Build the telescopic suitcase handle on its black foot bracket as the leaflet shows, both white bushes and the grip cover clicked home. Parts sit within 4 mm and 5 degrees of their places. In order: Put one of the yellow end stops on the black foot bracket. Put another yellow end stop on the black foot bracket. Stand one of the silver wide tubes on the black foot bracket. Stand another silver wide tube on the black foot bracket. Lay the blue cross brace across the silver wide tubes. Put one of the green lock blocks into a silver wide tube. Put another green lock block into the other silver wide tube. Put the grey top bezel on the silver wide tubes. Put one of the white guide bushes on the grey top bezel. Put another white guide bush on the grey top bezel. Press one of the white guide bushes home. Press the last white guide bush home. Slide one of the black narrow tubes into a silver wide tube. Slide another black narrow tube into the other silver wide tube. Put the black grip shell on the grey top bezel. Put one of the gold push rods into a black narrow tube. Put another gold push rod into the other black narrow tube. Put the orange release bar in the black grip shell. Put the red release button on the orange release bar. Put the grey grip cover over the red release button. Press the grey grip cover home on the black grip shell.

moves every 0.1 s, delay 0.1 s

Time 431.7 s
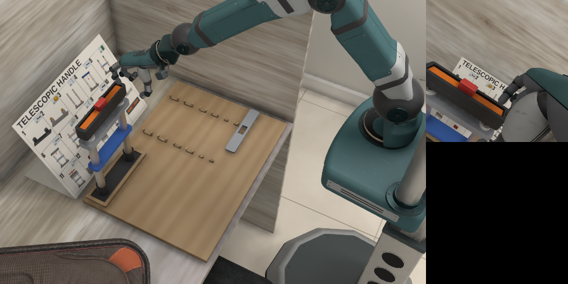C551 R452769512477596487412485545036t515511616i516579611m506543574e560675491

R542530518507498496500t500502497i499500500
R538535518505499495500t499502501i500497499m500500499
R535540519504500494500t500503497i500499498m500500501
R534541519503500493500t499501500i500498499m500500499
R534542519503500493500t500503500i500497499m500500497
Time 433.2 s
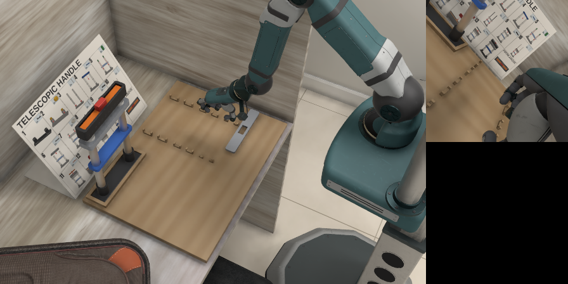C551 R509828538500600508410496543029t515516607i516577607m506543574e554689513

R536539517503502496500
R533536516503502497500
R529531514503502497500
R521522511
R513514507501501499500
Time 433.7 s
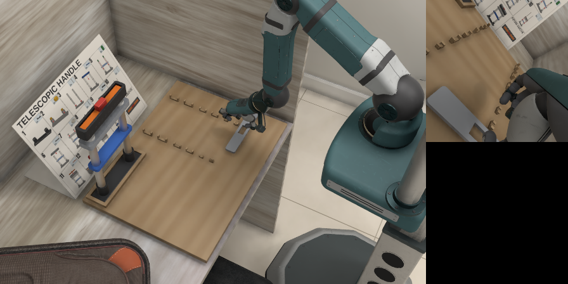C551 R525846546506599513411500546029t515516607i516577607m506543574e551704526

R506506504
R503502501
R501500501500500500500
hold
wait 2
R501504500
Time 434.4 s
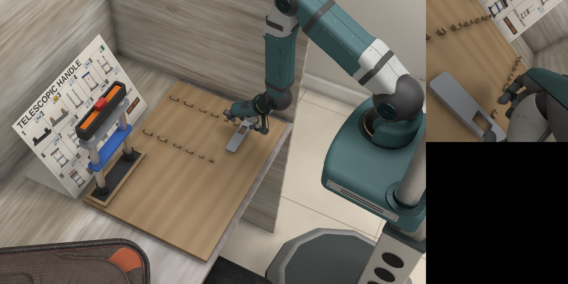C551 R527849547507599514412500547029t515516607i516577607m506543574e551708529

R501509500
R501513501
R501514502
R501514502501500500500
R501512501
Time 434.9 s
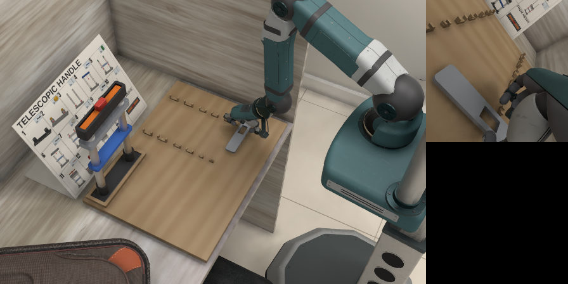C551 R528854547507599514412500547029t515516607i516577607m506543574e550713531

R501508501
R500505501
hold
hold
hold
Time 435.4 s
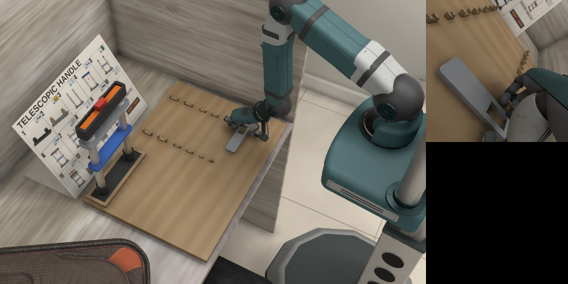C551 R528857548507599515412500547029t515516607i516577607m506543574e549717532

Rt501503499i501495500
hold
Rt501506499
Ri500495501
Ri500495500
Ri500495500
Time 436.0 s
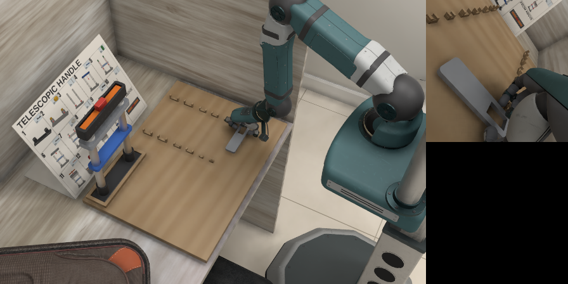C551 R528857548507599515412500547021t516522606i517571608m506543574e549717532

Rt501501500i501495500
Rt500499500i500499499
Rt500501499i501497498m500500498
Rt500503499i501496498m500500497
Rt500504499m500500497
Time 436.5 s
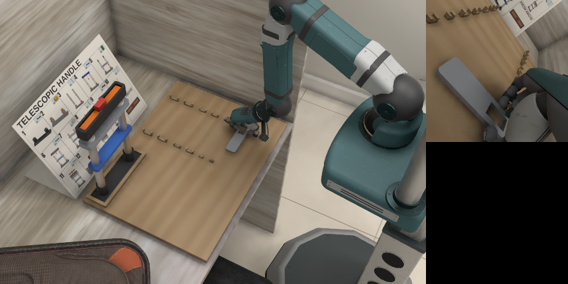C551 R528857548507599515412500547019t517522606i517568607m506543573e549717532

Rt500505499i501494499m500500497
Rt500505499m500500497
Rm500500497
Rm500500497
hold
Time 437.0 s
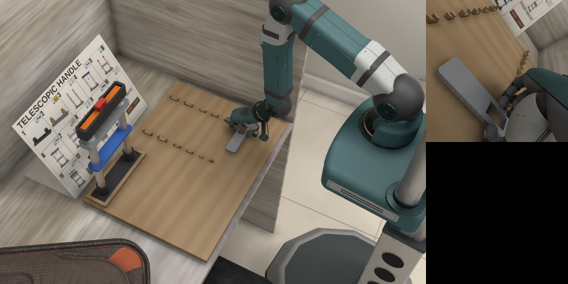C551 R528857548507599515412500547017t517524607i518568608m506544568e549717532

Rm500500497
R500501500499502500500
R499501499497504501500m500500497
R497501497494508503500
R495501495491512505500
R495501494490515507500m500501499
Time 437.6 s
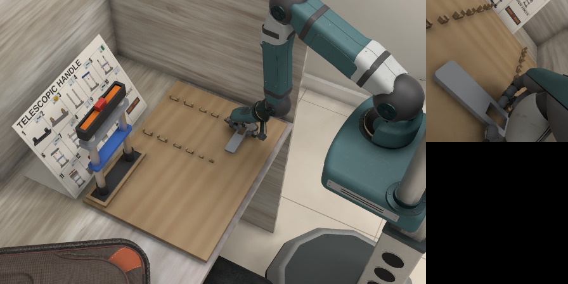C551 R527857547505599508416500554017t516524607i518568608m506544564e549716532

R495501493490515508500
R496501494491515508500
R496501494491515508500
R497501495491516509500
R499501497492516509500
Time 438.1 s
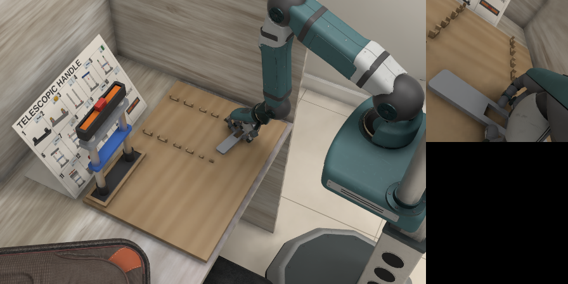C551 R524857543492599492433500574018t516524607i518568608m506545563e548717531

R501501499494514509500
R501501501495511507500
R501501501497507505500t501502499i500496499
Rt501500500i500499500
R501501500t500498500i500502500
